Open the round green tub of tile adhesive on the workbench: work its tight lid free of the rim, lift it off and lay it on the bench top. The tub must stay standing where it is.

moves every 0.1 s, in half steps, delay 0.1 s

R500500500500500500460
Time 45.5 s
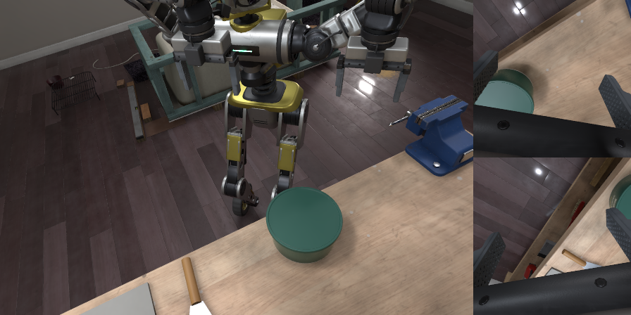C546 R473601397500600500593500464110e432561455 L559616395500600500593500464110e605575449

R504510490498500493460
R508528475493498481460
R513548458490498467468
R515560447486498458500
R519568442486496453500
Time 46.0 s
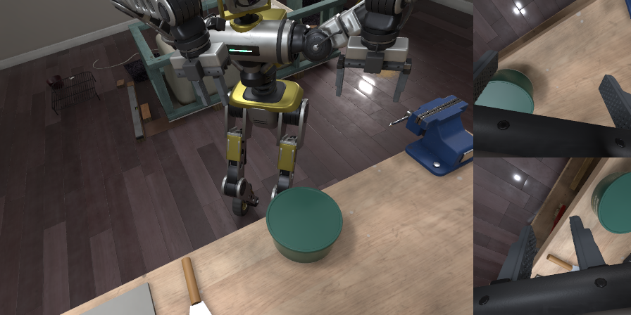C546 R474607392514599496593486465038e426564453 L559616395500600500593500464110e605575449

R521568441483496450500e433560476
R519570442483498450500e438568477
R518570444484498451500e442580475
R517572445484496451500
R515572447483496450500
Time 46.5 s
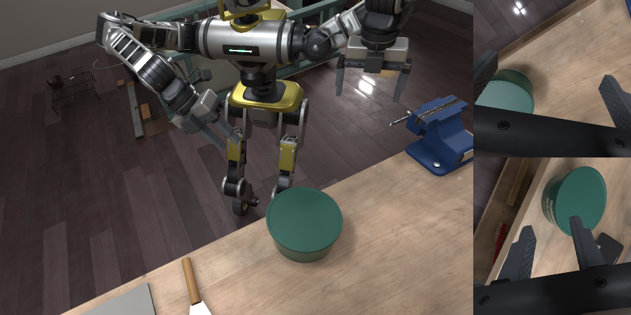C546 R480627375559579483575439474038e409581446 L559616395500600500593500464110e605575449

R515572449483498450500
R515572449484498451500
R514574451483496453500
R513576452483496453500
R510566461486498458500e537634495
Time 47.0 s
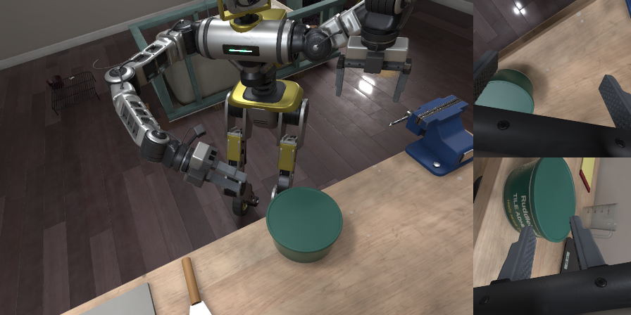C546 R484647361588542476540409488038e403616439 L559616395500600500593500464110e605575449

R508548473490498469500e547612499
R505532483493500481500e544590504
R501520493498500490500
hold
hold
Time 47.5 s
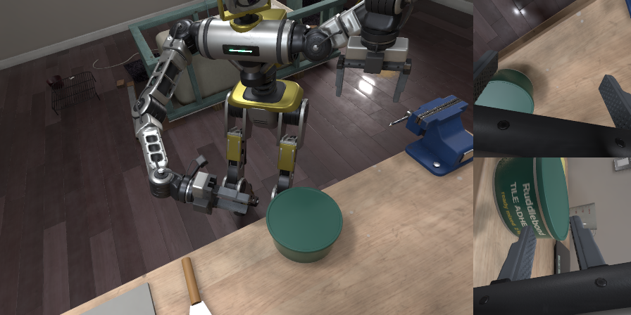C546 R485657356595521475520402494038e413642439 L559616395500600500593500464110e605575449

R500498500
R505500497
R521506492
R535512491e535512491
R539512489e541516493
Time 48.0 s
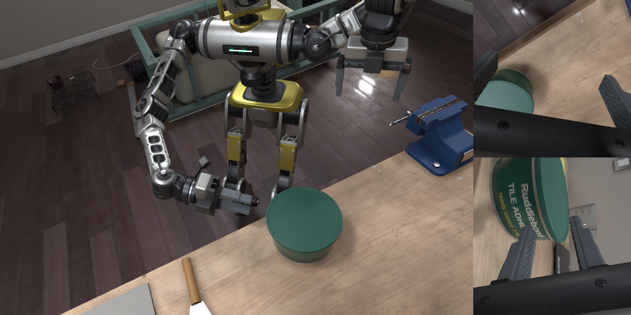C546 R488658355595521475520402495038e415642438 L559616395500600500593500464110e605575449

R536510489e538510493
R531504490e534504492
R525504493e527504494
R521502494e521502497
R515500495
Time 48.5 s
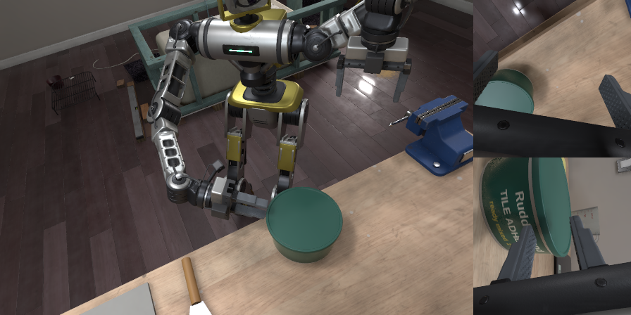C546 R497660353595521475520402495038e424645436 L559616395500600500593500464110e605575449

hold
hold
R500500500500500500462
hold
hold
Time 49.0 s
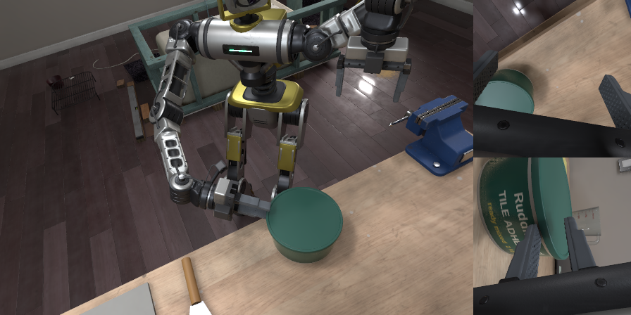C546 R498661352594522475521402494013e426644435 L559616395500600500593500464110e605575449

hold
hold
hold
R506486500500500500505
R506472500
R507458498
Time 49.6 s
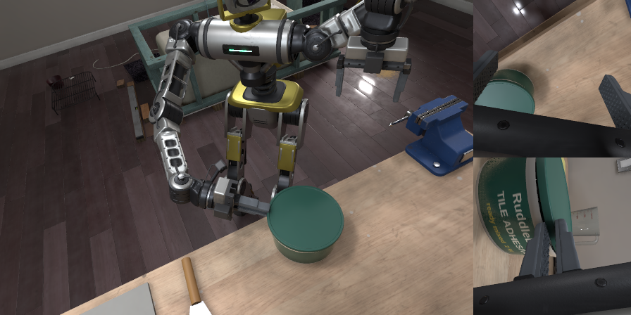C546 R498659352595521475520402494009e426644435 L559616395500600500593500464110e605575449

R507454498500502500500
R520450504499504499500
R536452511499506499500
R555462519499508499500
R571474526500512500500
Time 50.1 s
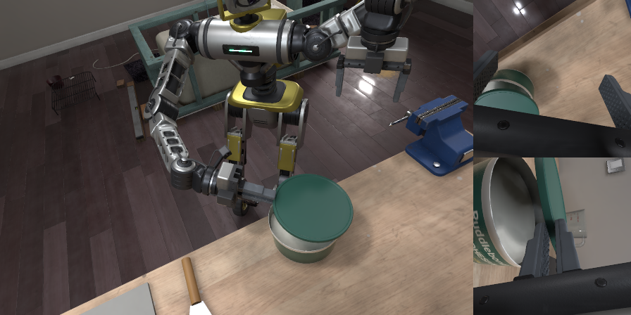C546 R503646353594520473519402495009e423640434 L559616395500600500593500464110e605575449

R581486532501514501500
R587490534501514501500
R590496537500514500500
R591500536500516500500
R581502532501514501500
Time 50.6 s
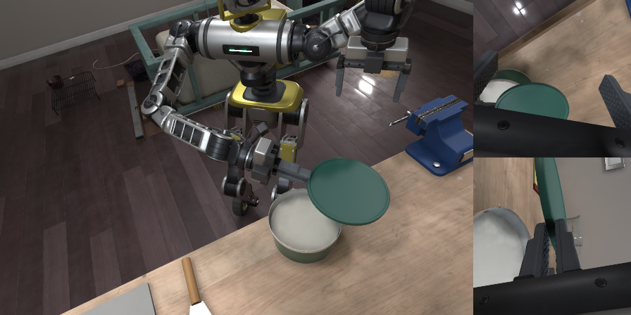C546 R525642361590521461519402492009e424636433 L559616395500600500593500464110e605575449

R573504530501510501500
R564510527503510500500e575346491
R565524526503512500500e604372504
R562540520502516504500e604434509
R548556516502512504500e565508502
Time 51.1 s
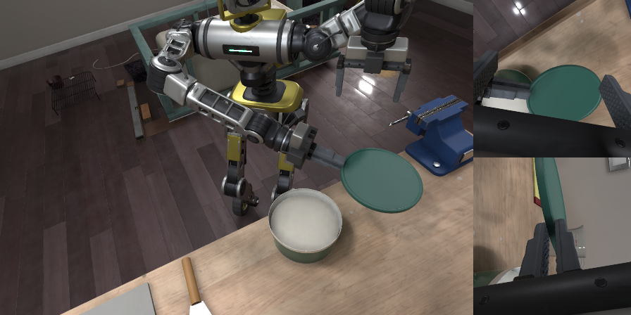C546 R545645370585522452519402489009e441605429 L559616395500600500593500464110e605575449

R529566510502508504500e522562493
R514566505e502580491
R506562502501500501500e500566494
R501554501501500501500e497554500
R499548501e499546501
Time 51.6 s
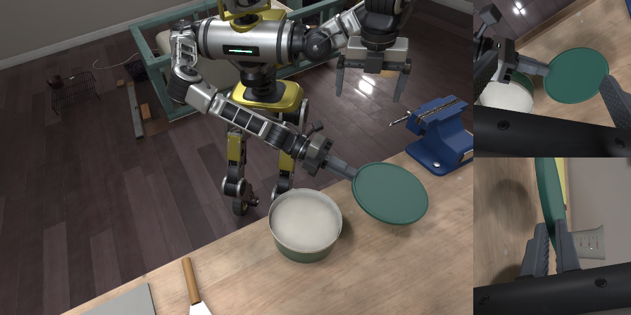C546 R553661372581525447521403487009e449616429 L559616395500600500593500464110e605575449

R500542500501500501500e500542503
R500538500e502534504
R500532500500500503500e502530504
R500528500
R499524499501500501500
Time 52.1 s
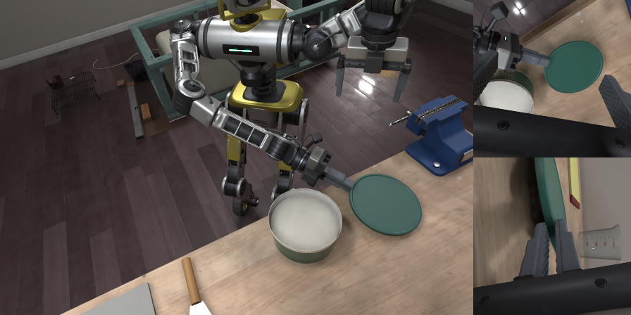C546 R553672373581526448522404486009e449627430 L559616395500600500593500464110e605575449

R500520500
R500510500501500501500
hold
hold
hold
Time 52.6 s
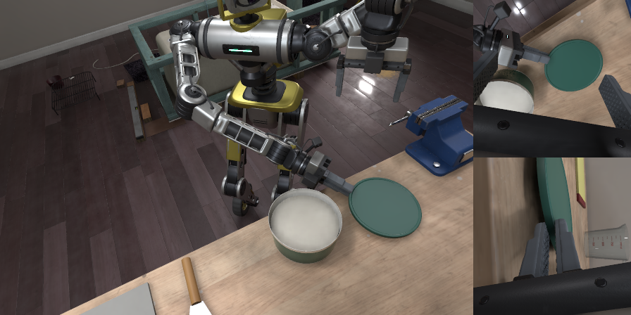C546 R553676372581527448523404485009e449631430 L559616395500600500593500464110e605575449

R500502500501500501500e497506500
Re492516503
R500500500e492522503
Re493520505
hold
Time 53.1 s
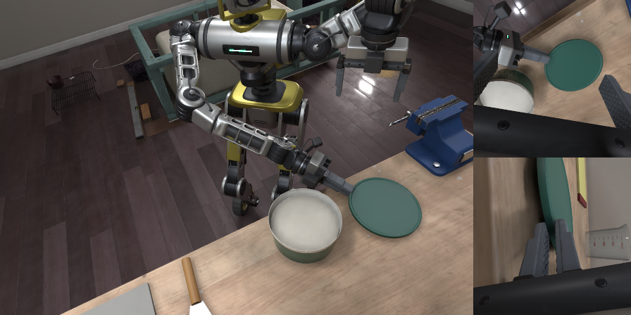C546 R553676373581528448523404485009e448634431 L559616395500600500593500464110e605575449

Re492520506
R499500501500500500511
R495494506503500505500
R488488508506500511500
R484480509506500514500
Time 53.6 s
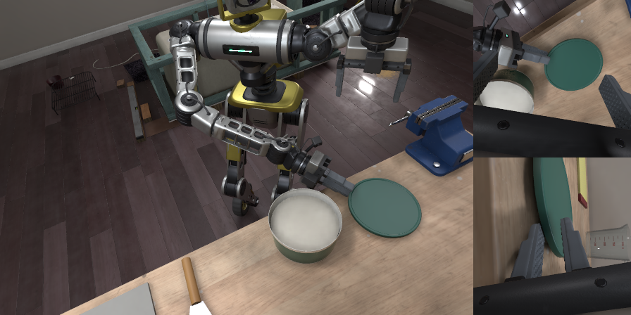C546 R552676373580529448524404484020e447636431 L559616395500600500593500464110e605575449

R482474511509500514500
R482464511509500514500
R482454511508500512500
R484444512508500512500
R485438511506500511500
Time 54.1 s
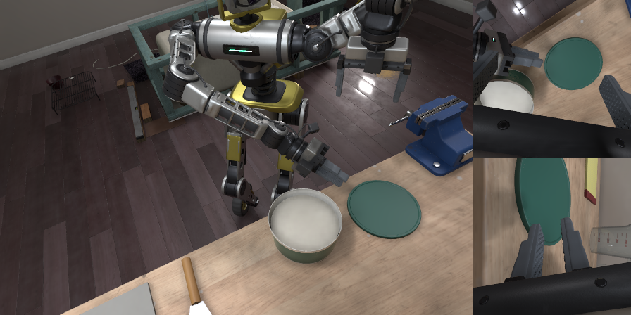C546 R548667376576542451536409477020e447611429 L559616395500600500593500464110e605575449

R486442509506500508500
R489450506505500507500
R495470503
hold
hold
